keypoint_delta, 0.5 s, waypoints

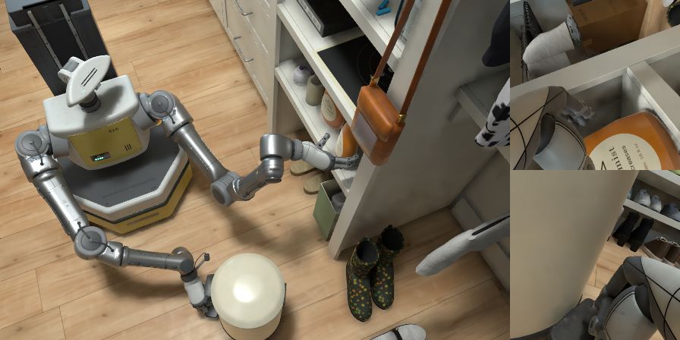R -199 1761 395, 28 95 -14, 21 -21 -95, 0, tips 23 48 87, 19 52 135, 6 47 80, -11 43 72. L 252 1188 744, 72 32 62, -65 0 76, 103, tips 9 8 134, 25 -111 135, 6 -111 135, -11 -111 131. Camera 1823, -1 87 49, 100 1 0

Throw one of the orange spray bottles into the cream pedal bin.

R500522500499501504501499495t500500500i500498499m500500500r500500500 L554508497431498515470498573t500500500i500500500m500500500r500500500
